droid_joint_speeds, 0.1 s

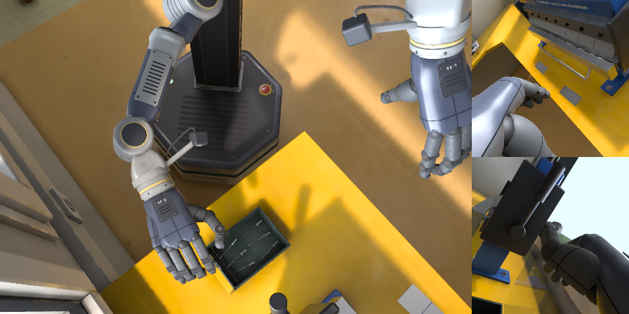R joints -62 53 79 74 23 -43 -74, 647 84 142, 53 41 -74, 67 34 66, 0, tips 55 91 68, 21 73 126, 4 66 125, -13 68 121, -28 80 109. L joints 72 98 -59 103 73 -98 56, 472 359 360, 2 -1 -100, -88 -48 -2, 96, tips 15 12 123, 21 -106 124, 4 -106 125, -13 -107 122, -28 -104 102. Torso joints 647. Camera 725 145 943, -32 -3 -95, -10 100 0

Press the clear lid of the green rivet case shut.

[-0.46, -0.09, 0.09, 0.16, -0.07, 0.20, 0.08, 1.00, 0.000, 0.000, 0.000, 0.000, 0.000, 0.000, 0.000, 0.000, 0.000, 0.000, 0.000, 0.000, 0.000, 0.000, 0.000, -0.01, 0.01, 0.01, -0.02, 0.01, -0.01, 0.00, 0.00, 0.000, 0.000, 0.000, 0.000, 0.000, 0.000, 0.000, 0.000, 0.000, 0.000, 0.000, 0.000, 0.000, 0.000, 0.000, -0.006]
